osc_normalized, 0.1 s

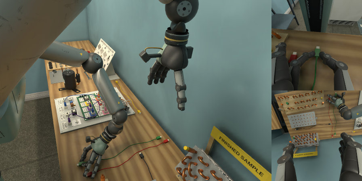R 540 -149 521, 0 0 -100, 0 100 0, 126, tips 0 -75 145, 23 74 147, 0 74 147, -23 74 147. L 274 77 22, -76 -14 -63, -13 99 -7, 8, tips 0 15 144, 23 -88 141, 0 -11 145, -23 -91 139. Base. Camera 262 -539 807, 34 78 -53, 93 -38 5

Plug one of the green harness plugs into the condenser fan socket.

[0.002, -0.003, -0.001, 0.000, 0.000, 0.000, -1.00, 0.000, 0.000, 0.000, 0.000, 0.000, 0.000, 0.000, 0.000, 0.000, 0.000, 0.000, 0.000, 0.027, 0.057, 0.101, 0.000, -0.067, 0.001, 1.00, 0.000, 0.012, 0.012, 0.000, 0.008, 0.004, 0.000, -0.006, 0.024, 0.000, 0.007, 0.009, 0.000, 0.000, 0.000]
